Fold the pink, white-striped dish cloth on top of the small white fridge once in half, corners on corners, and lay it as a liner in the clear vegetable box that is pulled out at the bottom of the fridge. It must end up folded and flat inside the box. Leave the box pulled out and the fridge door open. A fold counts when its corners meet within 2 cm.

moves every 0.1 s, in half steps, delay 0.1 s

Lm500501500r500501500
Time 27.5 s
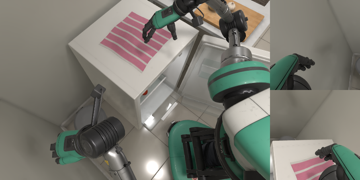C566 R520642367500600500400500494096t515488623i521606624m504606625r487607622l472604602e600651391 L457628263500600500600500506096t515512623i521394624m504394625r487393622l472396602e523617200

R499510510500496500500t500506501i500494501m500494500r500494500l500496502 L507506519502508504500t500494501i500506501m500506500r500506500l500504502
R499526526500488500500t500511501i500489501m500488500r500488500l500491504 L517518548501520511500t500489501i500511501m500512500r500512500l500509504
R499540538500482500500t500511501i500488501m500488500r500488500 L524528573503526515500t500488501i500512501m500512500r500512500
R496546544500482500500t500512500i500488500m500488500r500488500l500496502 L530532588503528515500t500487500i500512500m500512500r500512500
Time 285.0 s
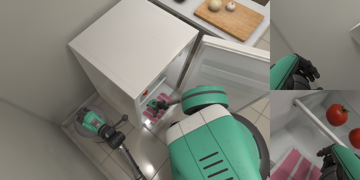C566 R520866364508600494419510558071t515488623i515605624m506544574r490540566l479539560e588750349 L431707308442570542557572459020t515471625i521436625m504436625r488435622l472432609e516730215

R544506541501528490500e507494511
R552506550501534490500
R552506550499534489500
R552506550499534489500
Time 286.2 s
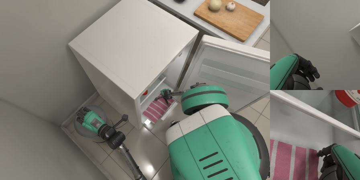C566 R549873391521596480472525593071t515488623i515605624m506544574r490540566l479539560e586748353 L431707308442570542557572459020t515471625i521436625m504436625r488435622l472432609e515730215

R503524508
R502520507
R500518506
R500514506
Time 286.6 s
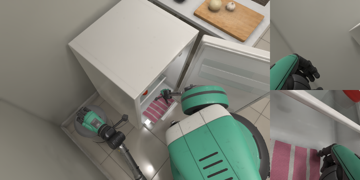C566 R549878393521596480472525593071t515488623i515605624m506544574r490540566l479539560e577751351 L431707308442570542557572459020t515471625i521436625m504436625r488435622l472432609e515730215

R500510506
hold
R500502500
hold
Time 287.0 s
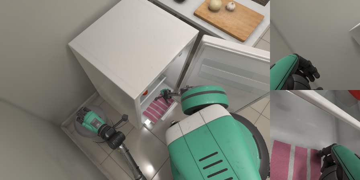C566 R550880394521596481472525593071t515488623i515605624m506544574r490540566l479539560e571752350 L431707308442570542557572459020t515471625i521436625m504436625r488435622l472432609e515730215

R500498500
R500494500
R500488503
R502478507
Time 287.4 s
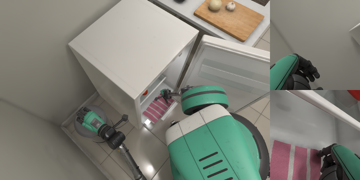C566 R549879394521596481472525593071t515488623i515605624m506544574r490540566l479539560e572752350 L431707308442570542557572459020t515471625i521436625m504436625r488435622l472432609e515730215

R504468514
R509468523
R512472532
R510484522
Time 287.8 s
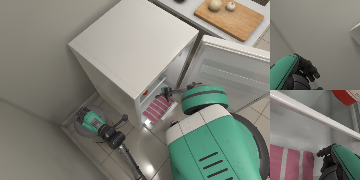C566 R551873398522596481472525593071t515488623i515605624m506544574r490540566l479539560e581749354 L431707308442570542557572459020t515471625i521436625m504436625r488435622l472432609e515730215

R503494508
hold
hold
R475496471502486504500
R452492443503472508500
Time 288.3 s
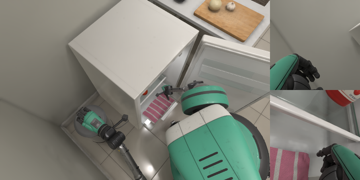C566 R552872400521596481472525593071t515488623i515605624m506544574r490540566l479539560e583748356 L431707308442570542557572459020t515471625i521436625m504436625r488435622l472432609e515730215

R444490431504468511500
R442490432502468513500e520502486
R442490432502468513500e513502488
R442490432501466511500
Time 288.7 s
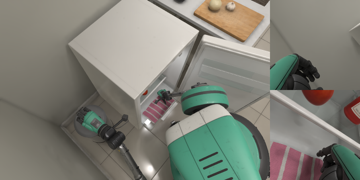C566 R540870387518598488450520585071t515488623i515605624m506544574r490540566l479539560e588748353 L431707308442570542557572459020t515471625i521436625m504436625r488435622l472432609e515730215

R444490433501466511500
R444492433501466511500
R442490435500468513500
R447490439498470511500
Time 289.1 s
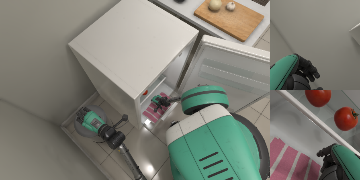C566 R527868372512599493429514569071t515488623i515605624m506544574r490540566l479539560e589749350 L431707308442570542557572459020t515471625i521436625m504436625r488435622l472432609e516730215

R467494461498480506500
R489498488
R498498499499500502500
hold
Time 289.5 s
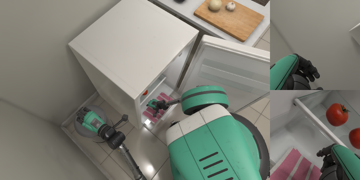C566 R520867364509599494419510558071t515488623i515605624m506544574r490540566l479539560e588750349 L431707308442570542557572459020t515471625i521436625m504436625r488435622l472432609e515730215

R505500504500502500500
R526504525501514496500
R549506544501528490500
R559506554501532490500
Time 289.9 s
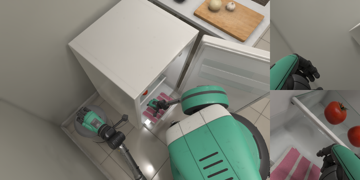C566 R522867366509599494422511561071t515488623i515605624m506544574r490540566l479539560e589750348 L431707308442570542557572459020t515471625i521436625m504436625r488435622l472432609e516730215

R563506556501534490500
R560508556499534489500
R560508556499532489500e497492519
R560506556498532487500
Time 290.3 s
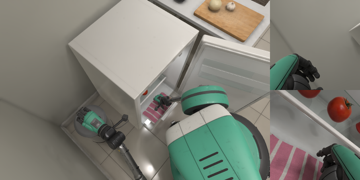C566 R535868378515598490441517579071t515488623i515605624m506544574r490540566l479539560e591748350 L431707308442570542557572459020t515471625i521436625m504436625r488435622l472432609e516730215

R561506555498532487500
R560506556498532487500
R558510555498530490500
R545520546497520495500
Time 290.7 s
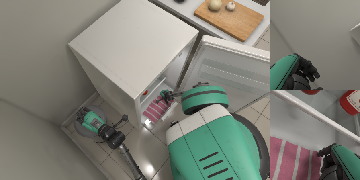C566 R549870390520597484463523590071t515488623i515605624m506544574r490540566l479539560e590747354 L431707308442570542557572459020t515471625i521436625m504436625r488435622l472432609e516730215

R529532530
R516536519501500498500
R506532505
R497522495
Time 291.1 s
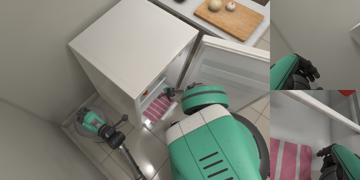C566 R556877397521596480472525593071t515488623i515605624m506544574r490540566l479539560e580750353 L431707308442570542557572459020t515471625i521436625m504436625r488435622l472432609e516730215

R491512489
R488504487
R485500484
R487500484
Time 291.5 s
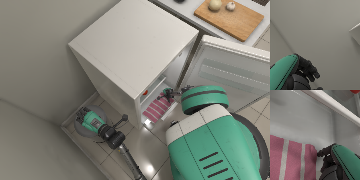C566 R554880395521596481472525593071t515488623i515605624m506544574r490540566l479539560e573752351 L431707308442570542557572459020t515471625i521436625m504436625r488435622l472432609e515730215

R487500484
R489500485
R488500487
R494500492
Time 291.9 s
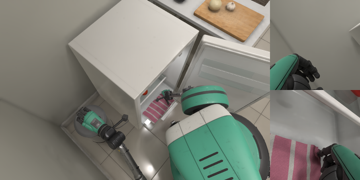C566 R551880392521596481472525593071t515488623i515605624m506544574r490540566l479539560e574752349 L431707308442570542557572459020t515471625i521436625m504436625r488435622l472432609e516730215

hold
hold
R502498494
R505498491
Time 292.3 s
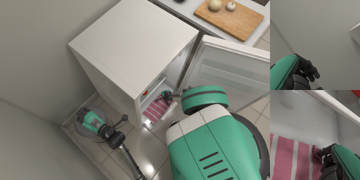C566 R551880391521596481472525593071t515488623i515605624m506544574r490540566l479539560e575753349 L431707308442570542557572459020t515471625i521436625m504436625r488435622l472432609e516730215

R508498491
R507498492
R505498494
hold
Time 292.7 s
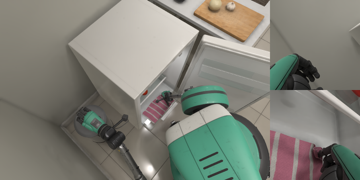C566 R552880389522596481472525593071t515488623i515605624m506544574r490540566l479539560e578752349 L431707308442570542557572459020t515471625i521436625m504436625r488435622l472432609e516730215

hold
hold
R498500509499500502500
R496500517500500503500
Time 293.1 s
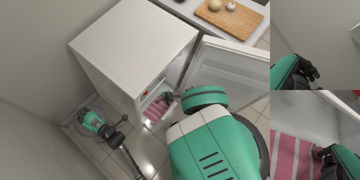C566 R552880389521596481472525593071t515488623i515605624m506544574r490540566l479539560e578752348 L431707308442570542557572459020t515471625i521436625m504436625r488435622l472432609e516730215

R496502520500500503500
R498502517
R497500516499500502500
R500498516500502503500
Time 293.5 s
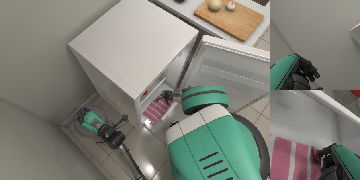C566 R551880392520596480472525593071t515488623i515605624m506544574r490540566l479539560e574752349 L431707308442570542557572459020t515471625i521436625m504436625r488435622l472432609e516730215

R498498514
R501500511500500500500
R499500510
R501500508
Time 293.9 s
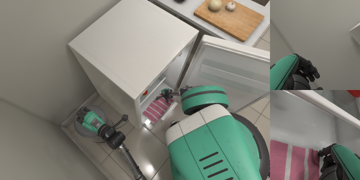C566 R551880395519596480472525593071t515488623i515605624m506544574r490540566l479539560e570752350 L431707308442570542557572459020t515471625i521436625m504436625r488435622l472432609e516730215

R499500504
hold
R500500500
hold
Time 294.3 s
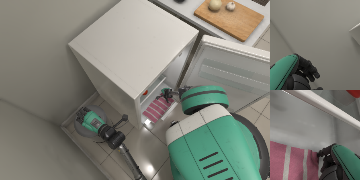C566 R551880396519596480472525593071t515488623i515605624m506544574r490540566l479539560e568752350 L431707308442570542557572459020t515471625i521436625m504436625r488435622l472432609e516730215

hold
R500496500
R502492501
R509486508
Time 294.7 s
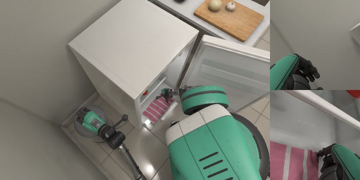C566 R551880396519596480472525593071t515488623i515605624m506544574r490540566l479539560e568752350 L431707308442570542557572459020t515471625i521436625m504436625r488435622l472432609e516730215

R513482509
R519480511
R522480511
R516488506
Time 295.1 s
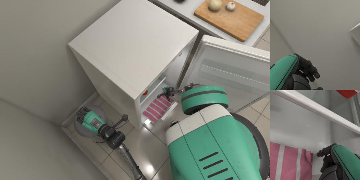C566 R554876398519596480472525593071t515488623i515605624m506544574r490540566l479539560e578750353 L431707308442570542557572459020t515471625i521436625m504436625r488435622l472432609e516730215

R506496502
hold
hold
R489488488
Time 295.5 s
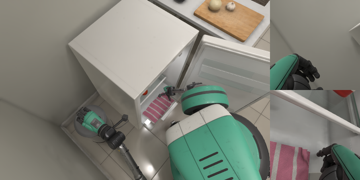C566 R556875399519596480472525593071t515488623i515605624m506544574r490540566l479539560e581749354 L431707308442570542557572459020t515471625i521436625m504436625r488435622l472432609e516730215

R478480476
R474484469
R470496467
R475508474
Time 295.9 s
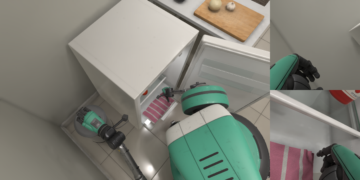C566 R551872394519596480472524593071t515488623i515605624m506544574r490540566l479539560e586748354 L431707308442570542557572459020t515471625i521436625m504436625r488435622l472432609e516730215

R483516486
R492516493
R499514502
R503512508
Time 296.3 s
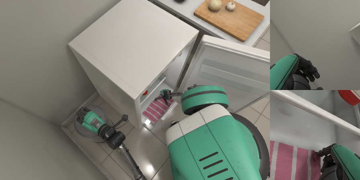C566 R548875391519596480472525593071t515488623i515605624m506544574r490540566l479539560e582750351 L431707308442570542557572459020t515471625i521436625m504436625r488435622l472432609e516730215

R504512511
R504512511
R504512511
R504512511
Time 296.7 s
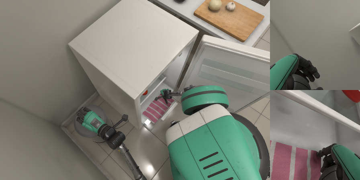C566 R549878393519596480472525593071t515488623i515605624m506544574r490540566l479539560e577752351 L431707308442570542557572459020t515471625i521436625m504436625r488435622l472432609e516730215

R502510507
R502506504
R502502504
hold
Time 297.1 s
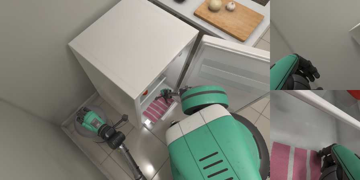C566 R549880395519596480472525593071t515488623i515605624m506544574r490540566l479539560e569752350 L431707308442570542557572459020t515471625i521436625m504436625r488435622l472432609e516730215

R500500500
hold
hold
R500494500
R504486501
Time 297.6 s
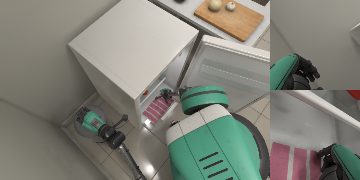C566 R549880395519596480472525593071t515488623i515605624m506544574r490540566l479539560e568753350 L431707308442570542557572459020t515471625i521436625m504436625r488435622l472432609e516730215

R510478506
R519476511
R527478515
R530484518
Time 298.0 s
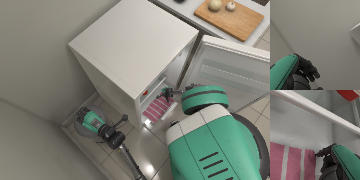C566 R552876397519596480472525593071t515488623i515605624m506544574r490540566l479539560e579750352 L431707308442570542557572459020t515471625i521436625m504436625r488435622l472432609e516730215

R519492511
hold
hold
R472490471502486504500e523494501
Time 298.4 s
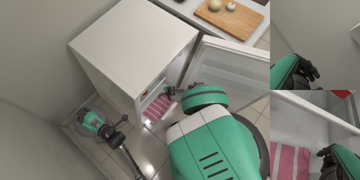C566 R555874399519596480472525593071t515488623i515605624m506544574r490540566l479539560e583749354 L431707308442570542557572459020t515471625i521436625m504436625r488435622l472432609e516730215

R445480445503472508500
R435480434503468508500
R435484434503468508500
R435490434502466510500
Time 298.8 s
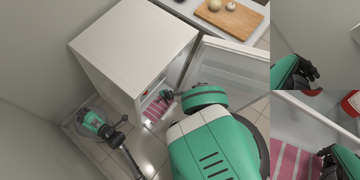C566 R544871388517598486453520586071t515488623i515605624m506544574r490540566l479539560e589748353 L431707308442570542557572459020t515471625i521436625m504436625r488435622l472432609e515730215

R435494434501466511500
R434490436501468511500
R437488435501468511500
R437486435501466511500
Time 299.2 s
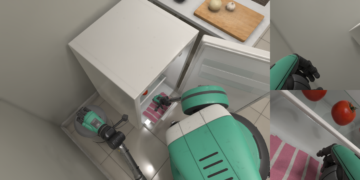C566 R530869374513599492432515572071t515488623i515605624m506544574r490540566l479539560e590749349 L431707308442570542557572459020t515471625i521436625m504436625r488435622l472432609e515730215

R442486442501468511500
R463492463499480507500
hold
R498498499
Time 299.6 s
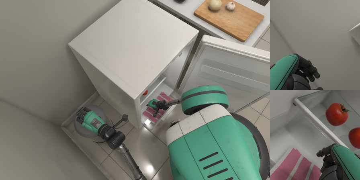C566 R520867364508600494419510558071t515488623i515605624m506544574r490540566l479539560e589750347 L431707308442570542557572459020t515471625i521436625m504436625r488435622l472432609e515730215

hold
hold
R502474494505502504500e527492497
R505446488512504508500e554486486
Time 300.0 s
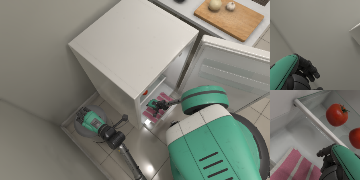C566 R520866364508600494419510558071t515488623i515605624m506544574r490540566l479539560e589750347 L431707308442570542557572459020t515471625i521436625m504436625r488435622l472432609e515730215

R509426484518504510500e569480472
R509416484521504513500e571478460
R507410482521506515500e570476452
R509408484522508514500e562472464
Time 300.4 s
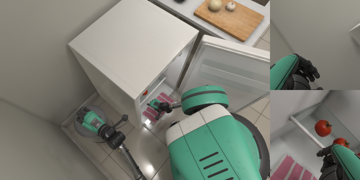C566 R521849361499600507421495561071t515488623i515605624m506544574r490540566l479539560e602746342 L431707308442570542556572459020t515471625i521436625m504436625r488435622l472432609e516730215

R509406484522508514500e553468485
R508406481521506513500e543464502
R507416482519506511500e535470499
R506426487518506510500e526476501
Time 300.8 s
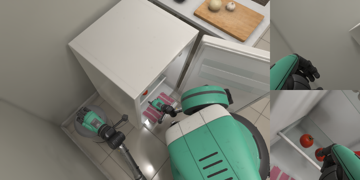C566 R522829358491597523425478563071t515488623i515605624m506544574r490540566l479539560e614739339 L431707308442570542557572459020t515471625i521436625m504436625r488435622l472432609e515730215

R506444490515506507500e515482510
R503460490510504506500e509486508
R503478497e504494501
R501492498e501498498
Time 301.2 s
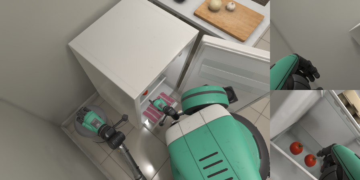C566 R523818356487594532429468563071t515488623i515605624m506544574r490540566l479539560e618735340 L431707308442570542556572459020t515471625i521436625m504436625r488435622l472432609e515730215

Re498502499
hold
hold
hold
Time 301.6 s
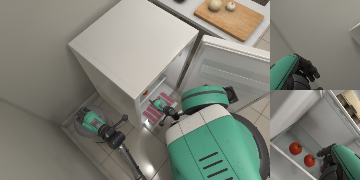C566 R523818356487594533429468563071t515488623i515605624m506544574r490540566l479539560e619735339 L431708308442570542557572459020t515471625i521436625m504436625r488435622l472432609e515730215

hold
hold
hold
hold
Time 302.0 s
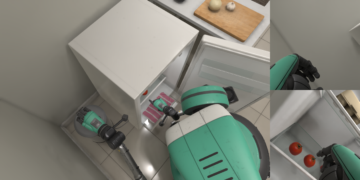C566 R523818356487594533429468563071t515488623i515605624m506544574r490540566l479539560e619735339 L431707308442570542557572459020t515471625i521436625m504436625r488435622l472432609e515730215

hold
hold
hold
hold
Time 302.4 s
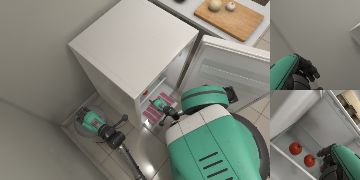C566 R523818356487594533429468563071t515488623i515605624m506544574r490540566l479539560e619735339 L431707308442570542557572459020t515471625i521436625m504436625r488435622l472432609e515730215

done
